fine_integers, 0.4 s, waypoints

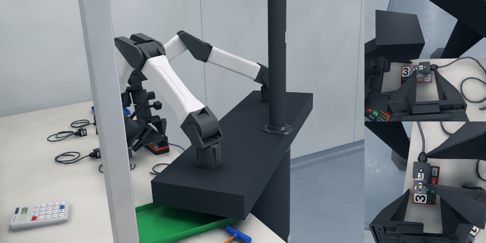R 399 12 25, -24 17 -95, 59 81 -1, 75. L 360 45 63, -37 -53 -76, -81 59 -1, 44. Camera -363 1256 588, 43 -84 -32, -90 -43 -7
39892,1178,2495,-8868,-27075,-1261,7500,35967,4459,6342,11273,-22148,4291,4384

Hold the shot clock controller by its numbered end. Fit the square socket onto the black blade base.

40201,952,6135,-8849,-27056,-1220,7500,36713,5798,10272,11236,-22160,4287,4384
